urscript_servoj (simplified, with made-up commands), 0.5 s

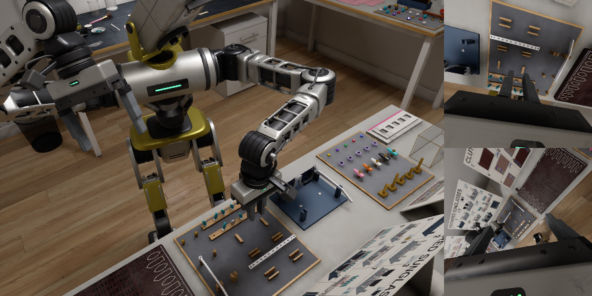R joints 123 41 -72 95 -75 103 -93, 431 -152 433, 40 18 -90, -36 -87 -34, 110. L joints 97 29 -92 88 96 -91 76, 482 112 146, -1 1 -100, 28 -96 -1, 20. Torso joints 344. Base. Camera 935 -95 799, -72 21 -66, 32 94 -5
right: servoj([2.1412, 0.7118, -1.2620, 1.6596, -1.3082, 1.8046, -1.6270])
right: rq_move(0)
left: servoj([1.6865, 0.5025, -1.6143, 1.5386, 1.6733, -1.5944, 1.3204])
left: rq_move(209)
set_torso([0.344])
set_base([0.000, 0.000, 0.0000])

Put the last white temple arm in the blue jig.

right: servoj([2.1444, 0.7082, -1.2611, 1.6524, -1.3068, 1.8076, -1.6291])
left: servoj([1.6772, 0.0927, -1.6207, 1.0828, 1.6839, -1.5833, 1.2742])
left: rq_move(202)
set_torso([0.342])
set_base([0.000, 0.000, 0.0001])
